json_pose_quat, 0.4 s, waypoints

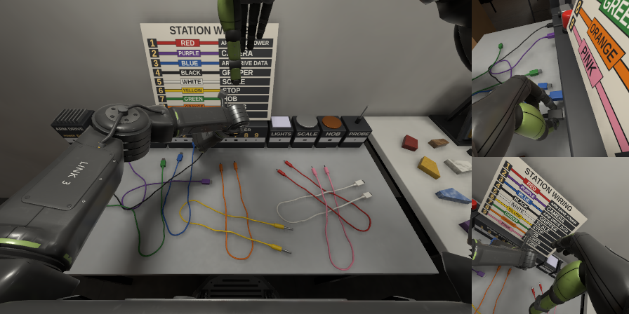R 426 0 1265, 0 0 -100, 100 0 0, 96, tips 15 -12 123, 21 106 124, 4 106 125, -13 107 122, -28 104 102. L 588 120 881, 40 9 -91, 27 -96 2, 4, tips 12 -34 124, 18 -59 126, 7 -45 62, -10 -43 56, -22 -42 51. Base. Head 0 51. Camera 98 0 1410, 62 0 -78, 0 -100 0
{"right": {"position": [0.426, 0.000, 1.265], "rotation": [0.000, -0.707, -0.707, 0.000], "gripper": 0.096, "thumb": [0.015, -0.012, 0.123], "index": [0.021, 0.106, 0.124], "middle": [0.004, 0.106, 0.125], "ring": [-0.013, 0.107, 0.122], "little": [-0.028, 0.104, 0.102]}, "left": {"position": [0.588, 0.120, 0.881], "rotation": [0.018, -0.969, -0.134, -0.207], "gripper": 0.004, "thumb": [0.012, -0.034, 0.124], "index": [0.018, -0.059, 0.126], "middle": [0.007, -0.045, 0.062], "ring": [-0.010, -0.043, 0.056], "little": [-0.022, -0.042, 0.051]}, "base": [0.000, 0.000, 0.000], "head": [0.002, 0.897]}

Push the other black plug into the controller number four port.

{"right": {"position": [0.428, 0.000, 1.264], "rotation": [0.000, -0.707, -0.707, 0.001]}, "left": {"position": [0.581, 0.120, 0.881], "rotation": [0.017, -0.969, -0.134, -0.209], "gripper": 0.000, "thumb": [0.020, -0.054, 0.117], "index": [0.020, -0.034, 0.115], "ring": [-0.010, -0.042, 0.056], "little": [-0.021, -0.041, 0.051]}, "base": [0.000, 0.000, -0.001], "head": [0.005, 0.897]}
